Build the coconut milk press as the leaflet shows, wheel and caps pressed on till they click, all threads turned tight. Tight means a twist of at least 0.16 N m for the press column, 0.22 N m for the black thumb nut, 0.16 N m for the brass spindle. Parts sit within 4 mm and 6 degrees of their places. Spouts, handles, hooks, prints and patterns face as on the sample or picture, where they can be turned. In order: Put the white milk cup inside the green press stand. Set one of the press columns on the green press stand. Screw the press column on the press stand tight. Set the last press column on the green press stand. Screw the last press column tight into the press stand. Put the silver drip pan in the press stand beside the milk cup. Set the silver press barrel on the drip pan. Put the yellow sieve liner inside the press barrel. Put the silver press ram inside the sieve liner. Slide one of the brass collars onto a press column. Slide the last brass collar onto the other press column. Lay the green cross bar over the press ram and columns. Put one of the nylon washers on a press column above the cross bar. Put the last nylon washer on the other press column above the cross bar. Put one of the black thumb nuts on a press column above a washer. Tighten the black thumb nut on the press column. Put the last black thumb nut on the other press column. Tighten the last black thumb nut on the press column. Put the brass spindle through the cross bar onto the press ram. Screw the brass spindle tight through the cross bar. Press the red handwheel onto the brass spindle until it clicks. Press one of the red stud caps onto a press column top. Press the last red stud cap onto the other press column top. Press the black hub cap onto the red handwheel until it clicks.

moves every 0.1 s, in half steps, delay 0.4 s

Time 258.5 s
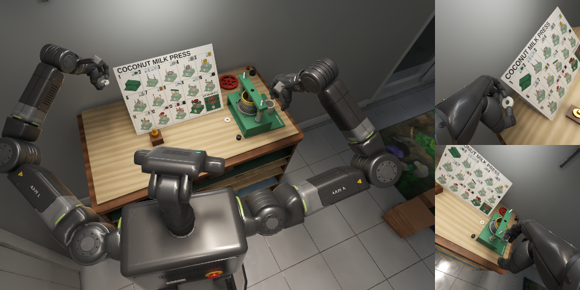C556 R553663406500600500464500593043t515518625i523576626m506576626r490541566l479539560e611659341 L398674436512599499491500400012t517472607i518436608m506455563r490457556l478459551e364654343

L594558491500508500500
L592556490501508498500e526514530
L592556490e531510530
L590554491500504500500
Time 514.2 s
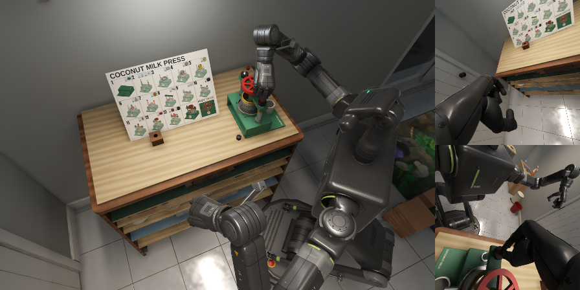C556 R546684431498600501505502400000t512536624i517547624m506544568r490541561l478540555e595683481 L496680311500600500581500442021t517478607i517428608m506457574r490460566l478461560e532689247

R497522498t503509498i500498499
R497512498t503505499i499503500m500500502r500500502l500500502
R497490498t503501500i499509501m500500505l501499504
R498470499t502499500i499510501m500500506e494478494
R501462498t501498500i499508501r500500502e500466496
R503470499r500500502l500500501e502470497
R504484500r500500502e501486498
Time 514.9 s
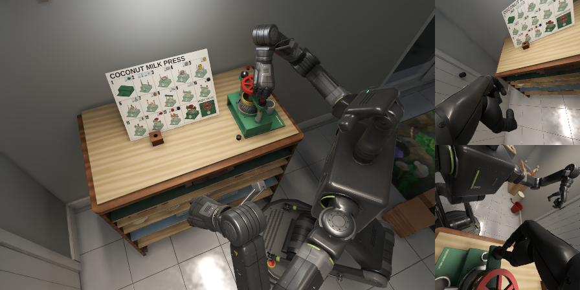C556 R546684431500600501505501400000t514536624i517549624m507544569r490541562l478540556e594683481 L496680311500600500581500442021t517478607i517428608m506457574r490460566l478461560e532689247

Re500498500
Rr500499501
hold
hold
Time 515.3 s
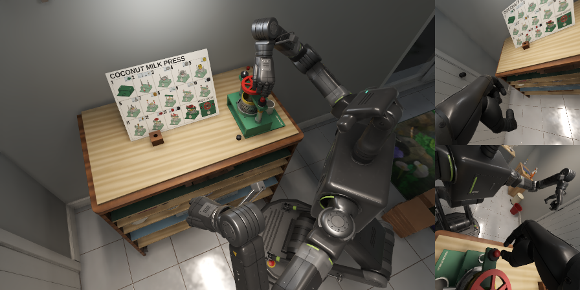C556 R546677430500600500505500400001t515535624i516558625m507544575r490541565l479539559e594677480 L495680311500600500581500442021t517478607i517428608m506457574r490460566l478461560e532689247

Rt499495502i500507502m499500504
Rt499481503i500522503m499503520
Rt500465501i503536501m498523541
Rt501460498i506536498m498555545
Rt501469496i506527496m501550530
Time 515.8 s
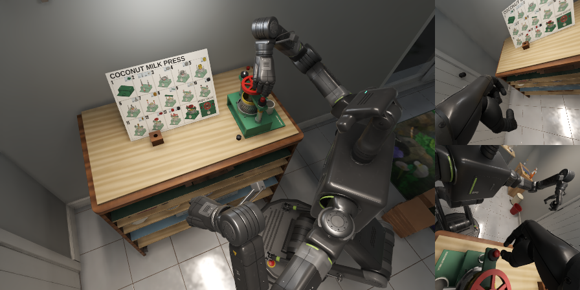C556 R545677431500600500505500400001t515535624i516558625m507544575r490540566l479539559e594677480 L495680311500600500581500442021t517478607i517428608m506457574r490460566l478461560e532689248

Ri505514497m502538509
Rm502519500
hold
R502498504t500502501i501496501m500496500
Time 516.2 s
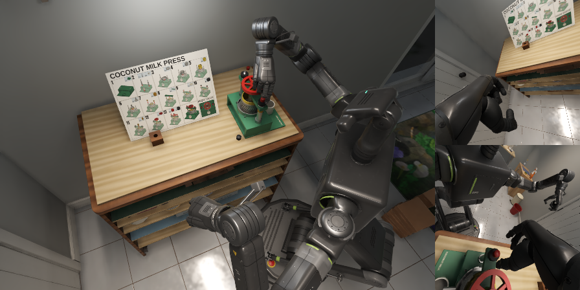C556 R546677431500600500505500400074t515498626i520597627m504577623r490540566l479539559e594677480 L495680311500600500581500442021t517478607i517428608m506457574r490460566l478461560e532689248

R502492508t500508501i500490501m500489500
R502488520500502500500t500511501i500486501m500489500
R501488545500510500500t500514501i500488500m500489500
R500492570498520499500i500489500m500488500e536486517
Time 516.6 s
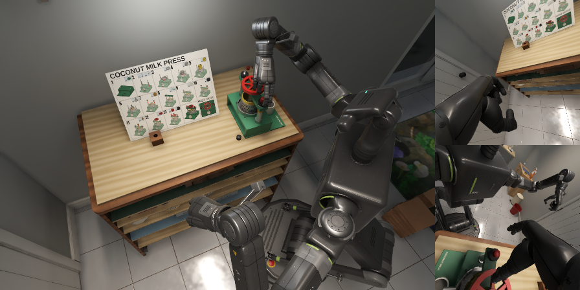C556 R546677431500600500505500400096t515488623i523606624m506605626r490540566l479539559e594677480 L495680311500600500581500442021t517478607i517428608m506457574r490460566l478461560e532689248

R498496585499534497500t500505499i500489500m500488500e554482523
R498500590499546497500t500503498i500489500m500488500e554488523
R498502581499552497500t500507499i500489500m500488500e550500521
R499500567499554497500t500511500i500488500m500488500
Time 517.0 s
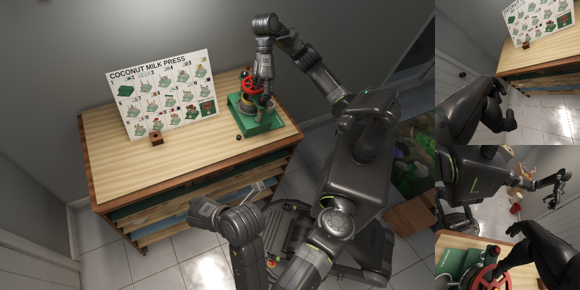C556 R545675437501600500500500400074t515501627i523590626m506591626r490540566l479539559e598676482 L495680311500600500581500442021t517478607i517428608m506457574r490460566l478461560e532689247

R498500557499552497500t500512500i500495500m500495500
R498502555499552497500t500511500i500494500m500495500
R499502553499552497500t500511500
R500502554499552497500t500501499m500497499
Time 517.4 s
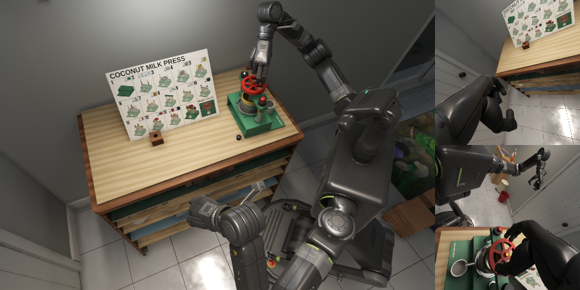C556 R544676453503600498471499404057t515506624i523578626m506578626r490540566l479539559e606674485 L495680311500600500581500442021t517478607i517428608m506457574r490460566l478461560e532689247

R500500554499552497500t500505499i500495499m500495499r500501499l500500499
R499500553498552499500t499503500i501500500m501500500r500500501l500500501e534496506
R499500553497554498500t500504500i500498500m500499500r499500500l501500500e536496505
R499502553497552498500t500508499i500497499m500498499r500500498l500500498
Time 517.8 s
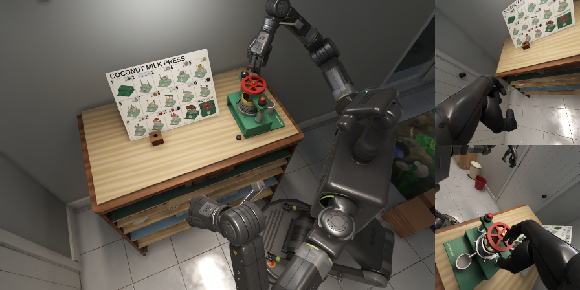C556 R544676465504600496436500423035t515520624i523570626m506570626r490540566l479539559e615675488 L495680311500600500581500442021t517478607i517428608m506457574r490460566l478461560e532689247

R499502553498552499500t500500501i500501500m500501500r500501500l501500500
R500502554498552499500r500500501l500500501
R500500554497552501500t500497501
R499500553497552501500
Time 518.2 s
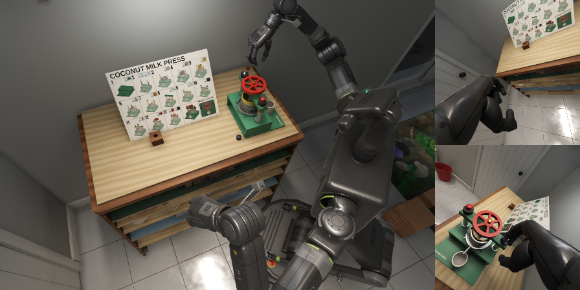C556 R543677479504600491409500458028t515525624i524567626m506567625r490540566l479539560e623675490 L496680311500600500581500442021t517478607i517428608m506457574r490460566l478461560e532689247

R499500553497554501500
R500502551497552501500
R500502551497552501500
R500504551497552501500
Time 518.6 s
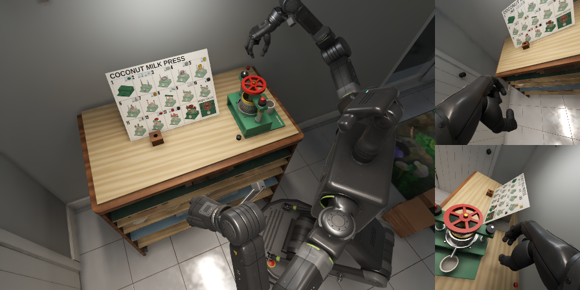C556 R543677489501599488400500491028t515525625i524568625m506568625r490540566l479539560e627676490 L496680311500600500581500442021t517478607i517428608m506457574r490460566l478461560e532689247

R500504551497552501500
R500506551499552502500
R499508548499550502500
R499508544499546502500
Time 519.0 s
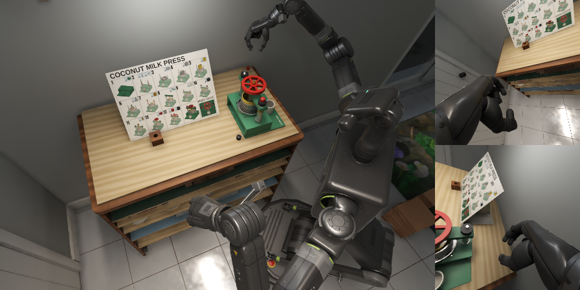C556 R542678501496599486405500531028t515525625i524568625m506568625r490540566l479539560e630676490 L496680311500600500581500442021t517478607i517428608m506457574r490460566l478461560e532689247

R500510539499542502500
R501512533499538502500
R500514528499534502500
R499516521499530502500
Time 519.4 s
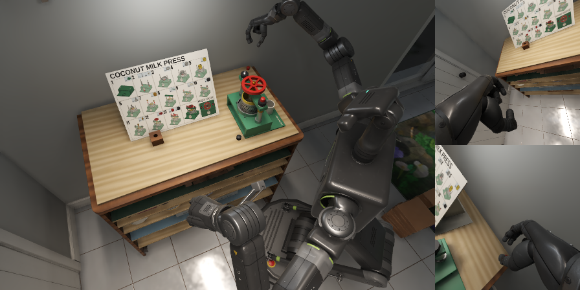C556 R542680513489599487427500568028t515525625i524568625m506568625r490540566l479539560e629676490 L496680311500600500581500442021t517478607i517428608m506457574r490460566l478461560e532689247

R501520514499530502500e500502500
R502524508500530500500e503500499
R503532507499534502500
R503538507501540503500
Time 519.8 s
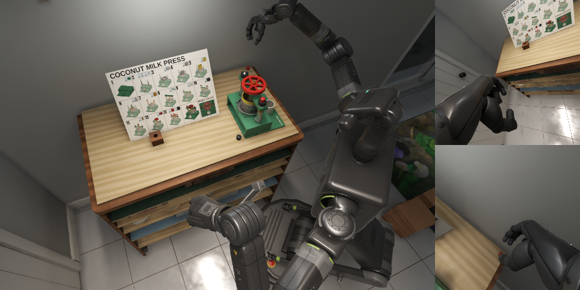C556 R541683520484598490448501586028t515525625i524568625m506568625r490540566l479539560e628677490 L496680311500600500581500442021t517478607i517428608m506457574r490460566l478461560e532689247

R502544508501546503500
R501548510499550502500e488504500
R504548512498552503500e482502499
R505548515500552504500e475506499
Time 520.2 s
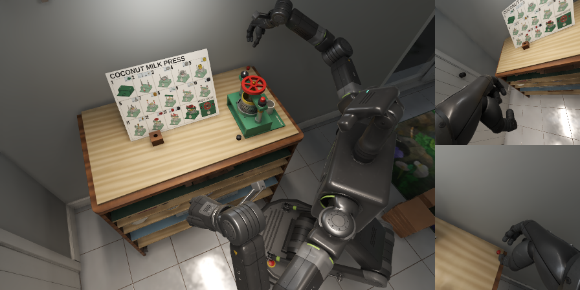C556 R541688522482598493467501594028t515525625i524568625m506568625r490540566l479539560e628677490 L496680311500600500581500442021t517478607i517428608m506457574r490460566l478461560e532689247

R503552518501552503500
R504556521501552503500
R505566526502552504500
R505578531502550504500
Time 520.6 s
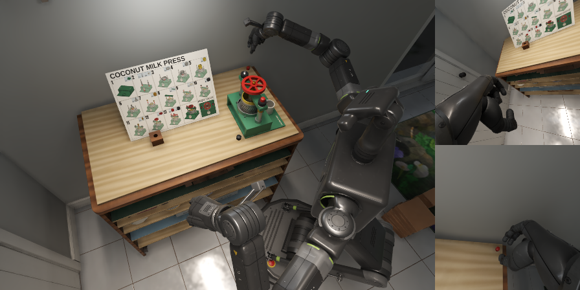C556 R542700526478597501508501600028t515525625i524568625m506568625r490540566l479539560e624679490 L495680311500600500581500442021t517478607i517428608m506457574r490460566l478461560e532689247

R505580531502540501500
R506576529500526500500e479522497
R505558519500512500500
R504534509502504501500
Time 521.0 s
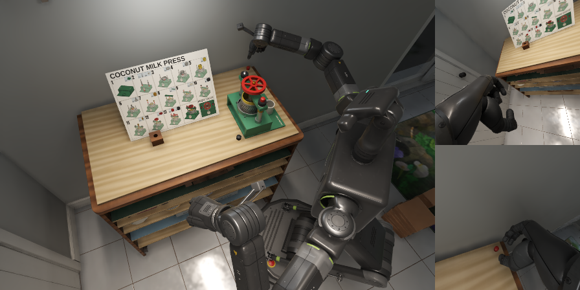C556 R542714531478597511546500589028t515525625i524568625m506568625r490540566l479539560e617684490 L495680311500600500581500442021t517478607i517428608m506457574r490460566l478461560e532689247

R502516504
hold
hold
hold
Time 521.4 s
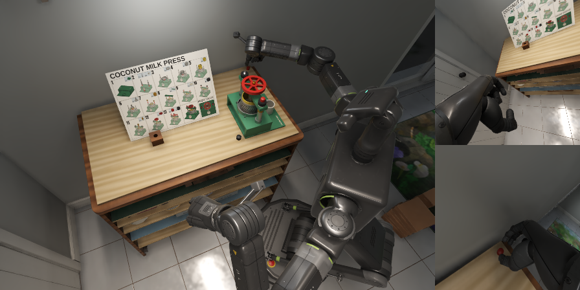C556 R543728536480597515560500580028t515525625i524568625m506568625r490540566l479539560e614687489 L495680311500600500581500442021t517478607i517428608m506457574r490460566l478461560e532689247

hold
hold
R502496497
hold
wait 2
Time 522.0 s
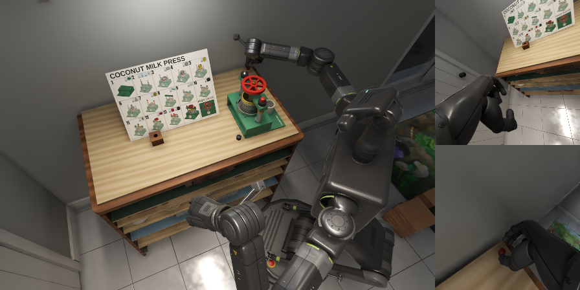C556 R543730537480597515560500580028t515525625i524568625m506568625r490540566l479539560e614688489 L495680311500600500581500442021t517478607i517428608m506457574r490460566l478461560e532689247

R501502498
R501508498
R499516497
R499520497
R501516498
